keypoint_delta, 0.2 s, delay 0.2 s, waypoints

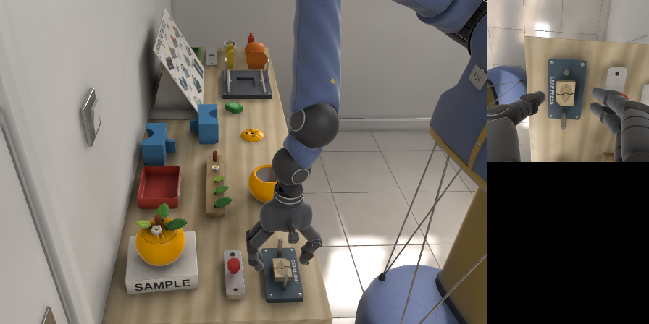R 108 788 699, 0 100 1, -100 0 -5, 83, tips 0 -53 177, 15 52 178, -15 52 178. Camera 858, 2 60 80, 100 -3 0

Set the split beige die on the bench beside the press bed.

R505529501472501497527501500t500514500i500485500m500485500
